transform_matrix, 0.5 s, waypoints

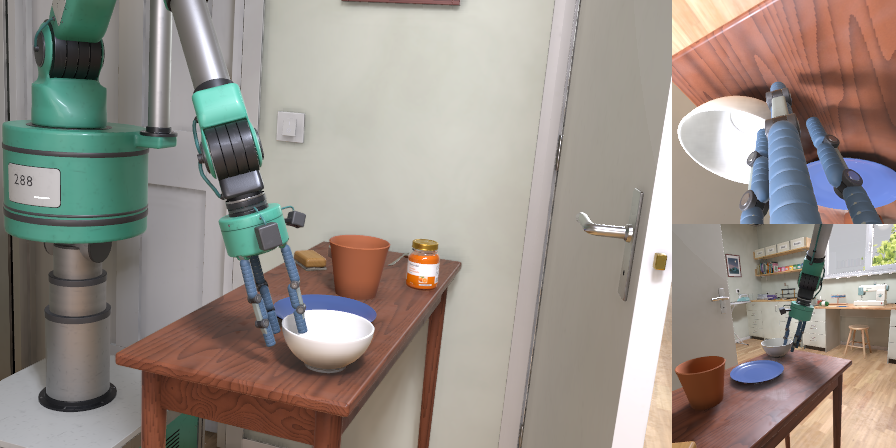R 469 756 795, -8 30 -95, 25 -92 -31, 50. Camera 1492 1160 1198, -93 -30 -20, -32 95 7
matrix: 0.965 0.247 -0.083 0.469 0.261 -0.917 0.300 0.756 -0.001 -0.312 -0.950 0.795; gripper: 0.050

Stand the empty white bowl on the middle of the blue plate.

matrix: 0.965 0.248 -0.082 0.469 0.261 -0.917 0.301 0.755 -0.001 -0.312 -0.950 0.795; gripper: 0.000
